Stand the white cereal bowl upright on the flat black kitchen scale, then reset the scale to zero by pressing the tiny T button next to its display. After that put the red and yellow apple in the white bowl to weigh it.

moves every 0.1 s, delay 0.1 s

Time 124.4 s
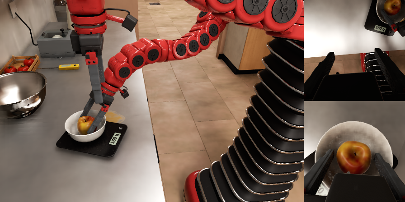C536 R442633401447579469449500586080e522581447 L470572362500600500488500599080e519510363

R515460508
R518454511
R520450511
R520450511
R517459510e510481490
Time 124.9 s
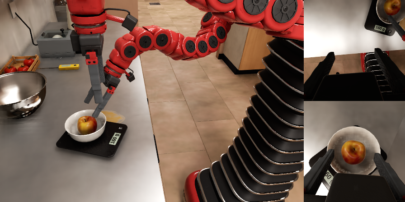C536 R448616405447578468449500586080e529578444 L470572362500600500488500599080e519510363

R513470508
R508482505
hold
hold
hold
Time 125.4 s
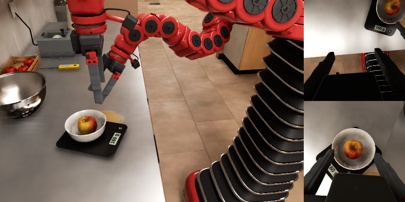C536 R452607407447579469449500586080e533573441 L470572362500600500488500599080e519510363

hold
hold
hold
hold
hold
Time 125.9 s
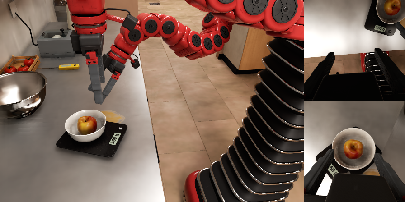C536 R452607407447579469449500586080e533573441 L470572362500600500488500599080e519510363

hold
hold
hold
hold
hold
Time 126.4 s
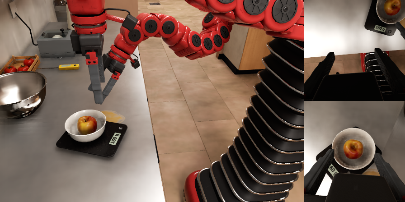C536 R452607407447579469449500586080e533573441 L470572362500600500488500599080e519510363

done
